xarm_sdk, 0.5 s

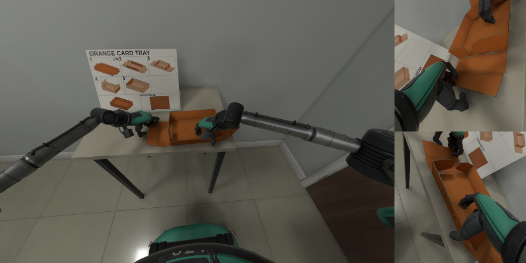R 492 -92 18, -1 -6 -100, 81 59 -4, 74, tips 15 2 124, 24 91 125, 6 91 125, -10 40 66, -21 39 60. L 575 168 5, 15 -5 -99, -65 75 -13, 27, tips 16 -17 107, 16 -76 108, 6 -43 75, -10 -40 66, -21 -39 59. Camera 134 -9 490, 64 -8 -76, -10 -99 1
right.set_servo_cartesian([491.7, -91.8, 18.2, -177.5, 2.6, 126.3])
right.set_gripper_position(653)
right.move_thumb(15.1, 2.3, 124.5)
right.move_index(24.2, 90.9, 125.3)
right.move_middle(6.4, 91.2, 125.3)
right.move_ring(-9.5, 40.3, 66.1)
right.move_little(-20.8, 39.2, 59.6)
left.set_servo_cartesian([575.4, 167.5, 5.4, -172.2, 4.3, -138.4])
left.set_gripper_position(242)
left.move_thumb(16.2, -17.5, 106.5)
left.move_index(16.2, -76.2, 107.6)
left.move_middle(6.4, -43.4, 74.8)
left.move_ring(-9.7, -40.3, 66.5)
left.move_little(-21.5, -39.3, 59.4)

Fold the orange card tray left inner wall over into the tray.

right.set_servo_cartesian([489.3, -92.0, 7.9, -175.0, 2.6, 126.7])
right.set_gripper_position(675)
right.move_thumb(15.2, 2.2, 124.4)
right.move_index(25.2, 95.9, 125.3)
right.move_middle(6.5, 91.7, 125.8)
right.move_ring(-9.5, 40.3, 66.2)
right.move_little(-20.6, 39.3, 59.7)
left.set_servo_cartesian([577.1, 139.6, 26.9, -169.8, 3.6, -138.2])
left.set_gripper_position(244)
left.move_thumb(15.8, -17.3, 106.2)
left.move_index(16.3, -75.9, 107.7)
left.move_middle(6.5, -43.2, 74.5)
left.move_ring(-9.8, -39.8, 65.9)
left.move_little(-20.9, -39.3, 59.7)
